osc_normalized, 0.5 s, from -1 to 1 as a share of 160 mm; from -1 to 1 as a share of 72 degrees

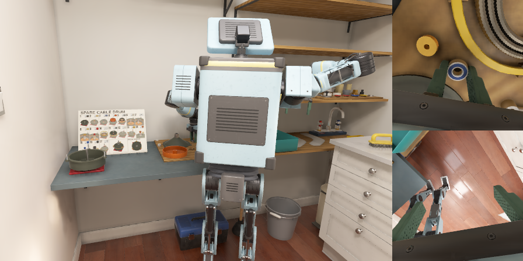R 326 -348 1117, 0 0 -100, 0 -100 0, 110. L 557 305 825, 0 1 -100, -53 -85 -1, 30. Base. Camera -1169 5 1359, 95 16 -25, 17 -99 3

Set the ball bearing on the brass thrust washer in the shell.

[0.000, 0.000, 0.000, 0.000, 0.000, 0.000, -1.00, -0.152, 0.128, 0.444, 0.000, 0.000, 0.000, 0.68, 0.000, 0.000, 0.000]
